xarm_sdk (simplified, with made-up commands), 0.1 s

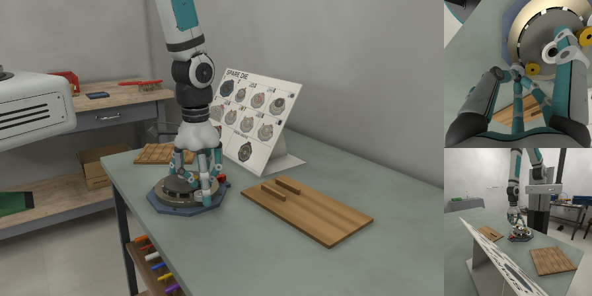R 431 -118 75, 0 0 -100, 90 -43 0, 10, tips 0 -13 146, 89 -29 145, 7 11 146, -8 11 146, -89 -29 145. Base. Camera -108 -552 433, 76 53 -37, 56 -83 -3
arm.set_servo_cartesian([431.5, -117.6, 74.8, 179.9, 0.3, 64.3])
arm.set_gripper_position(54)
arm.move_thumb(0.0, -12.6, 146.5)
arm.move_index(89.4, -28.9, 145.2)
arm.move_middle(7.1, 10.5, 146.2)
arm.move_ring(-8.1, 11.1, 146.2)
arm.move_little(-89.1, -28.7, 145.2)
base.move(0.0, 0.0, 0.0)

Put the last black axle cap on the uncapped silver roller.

arm.set_servo_cartesian([431.5, -116.6, 71.1, 180.6, 0.5, 64.3])
arm.set_gripper_position(0)
arm.move_thumb(0.0, -1.8, 140.5)
arm.move_index(89.3, -28.8, 145.2)
arm.move_middle(2.4, 3.9, 142.1)
arm.move_ring(-2.4, 3.3, 141.4)
arm.move_little(-89.8, -28.9, 145.1)
base.move(0.0, 0.2, 0.0)
